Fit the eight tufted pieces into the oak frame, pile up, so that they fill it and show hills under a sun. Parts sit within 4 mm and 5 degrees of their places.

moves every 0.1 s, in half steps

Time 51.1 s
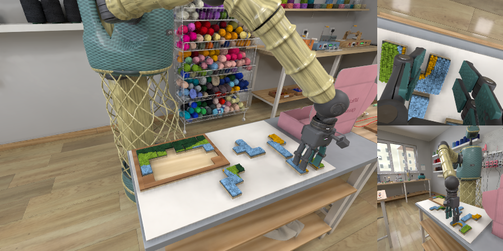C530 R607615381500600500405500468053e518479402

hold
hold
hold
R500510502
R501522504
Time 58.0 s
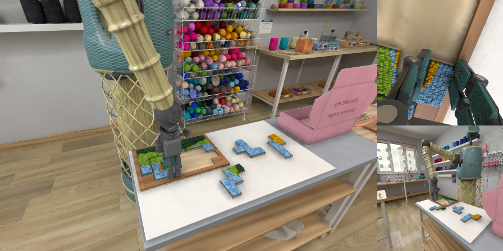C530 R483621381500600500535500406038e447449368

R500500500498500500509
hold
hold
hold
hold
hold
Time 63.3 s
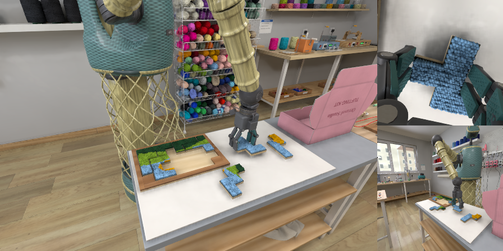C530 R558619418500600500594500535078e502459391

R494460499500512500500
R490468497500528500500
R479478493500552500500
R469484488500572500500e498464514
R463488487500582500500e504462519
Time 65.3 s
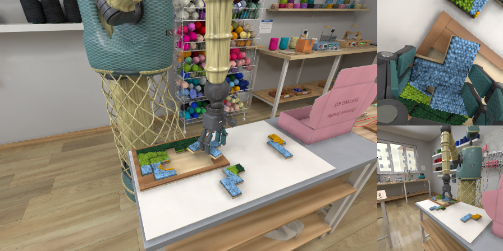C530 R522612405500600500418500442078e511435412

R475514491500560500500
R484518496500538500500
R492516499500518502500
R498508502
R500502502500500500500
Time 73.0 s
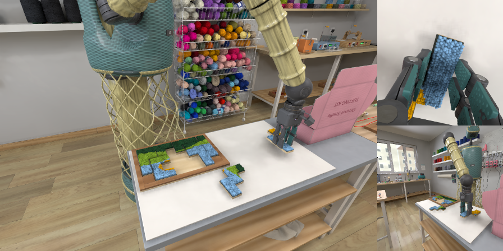C530 R598613413500600499407500463038e524462414

R430474483500466500500e460450469
R400482474500454500500
R385490472500448500500
R381496471500444502500
R381498469500444502500
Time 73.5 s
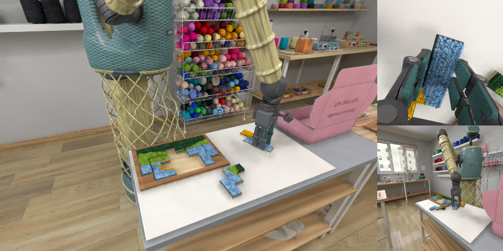C530 R570610405501600499433500426038e510450402

R381498469502444502500e432474449
R381500471500446502500e431476453
R381500471500444502500e431478455
R381500471500444502500
R383498469500446502500
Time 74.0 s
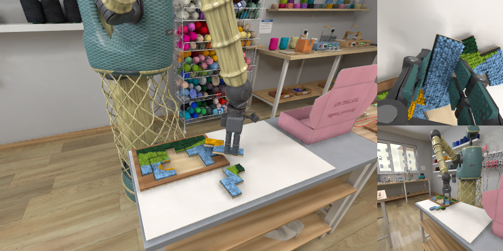C530 R538610397501600500479500402038e492443390

R383500471500446502500
R381500471500446502500
R385504472500446500500e439486474
R391510472500450502500e450492480
R418518480500462502500e471502486
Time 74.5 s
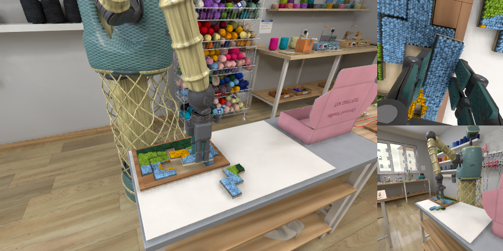C530 R507611389501600500528500404038e474439382

R447522487500476502500e489512491
R476516495500488502500e502512496
R494508499e504506499
Re504504500
R500500502
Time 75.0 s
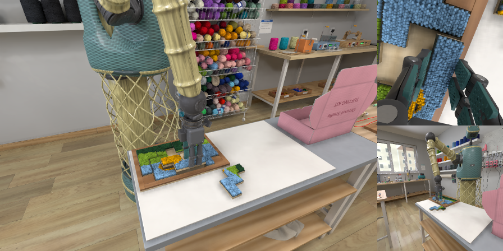C530 R502615388500600500536500407038e473441380

hold
hold
R500500502
R498502502498500500500
R498504502
R500508502
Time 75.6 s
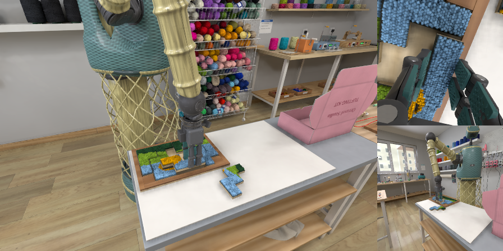C530 R502616388500600499536499407038e474441380

R502510500
R500510500
R498510500
R500512500
R500510500
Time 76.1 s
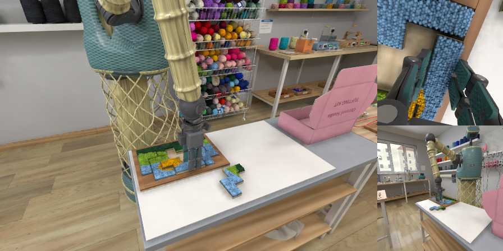C530 R502619388500600499536499407038e474444379

R500510500
R500508500
R500506500
R500504500
hold
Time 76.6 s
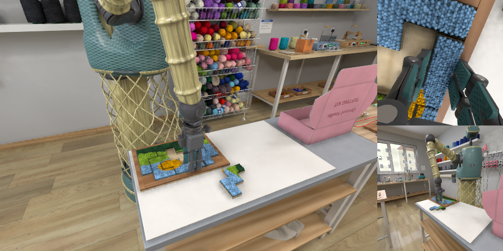C530 R502621388500600500536499407038e475446379

hold
R500502502500500500510
R500502502500500500509
hold
hold
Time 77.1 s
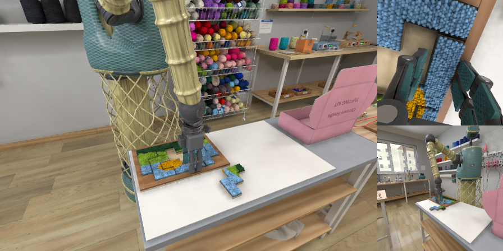C530 R502621388500600500536500407047e475447379

hold
hold
R500496500
R500484500
R502470500500502500511
R513458496500514500500
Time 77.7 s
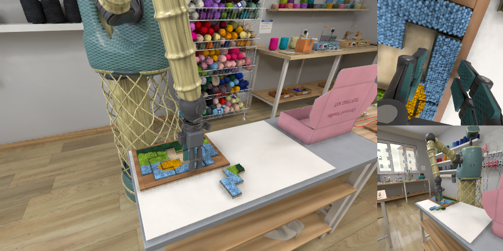C530 R502617388500600500534499406052e474443380

R526458487500530500522
R545470475500554500500
R559484467500572500513
R567494462500582500500
R573496461500586500513
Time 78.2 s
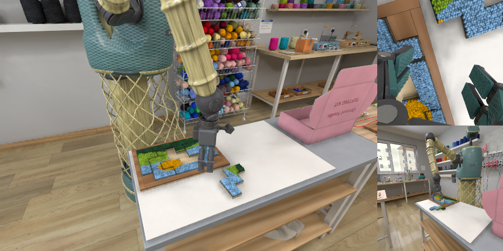C530 R517611380500600500474500403085e472441379

R571498462500584500500
R571498462500584498500e537514511
R569500462500584498500
R565506464498576500500
R547518476498556500500
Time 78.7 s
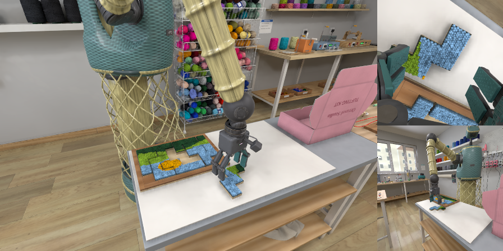C530 R535612370500600500415500447093e481447381

R530526486500536498500
R511520493500516498500
R502508498
hold
hold
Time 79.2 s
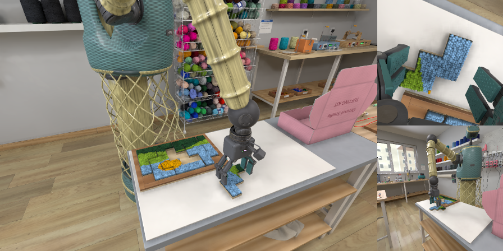C530 R537616368500600500410500457093e484451382

hold
hold
R498512500
R500524500
R500530502
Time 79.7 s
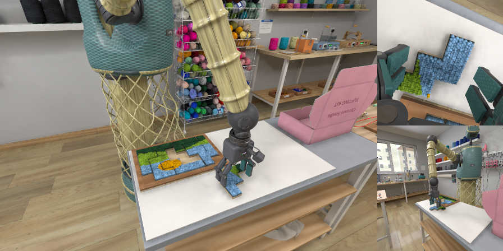C530 R538619368500600500410500457093e485453382

R500528502
R498522502
R500512500498502500474
hold
R500500502500500500500
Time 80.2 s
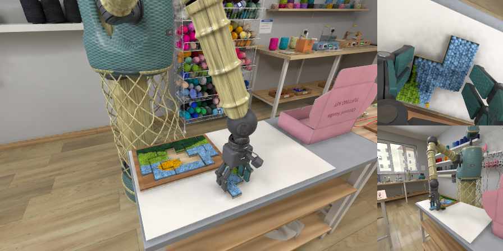C530 R537623368500600499409500457078e488457382

hold
R500500500
hold
hold
hold
R500498502
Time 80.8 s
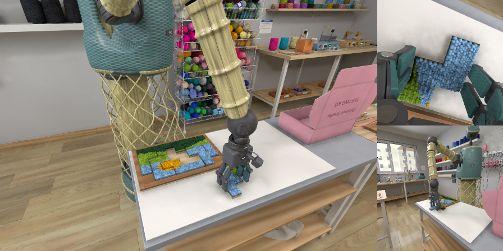C530 R537623368500600499410500457078e487457382

R500490502
R500480500
R500466500
R498456504500498500500
R488456513500488502500e485460506
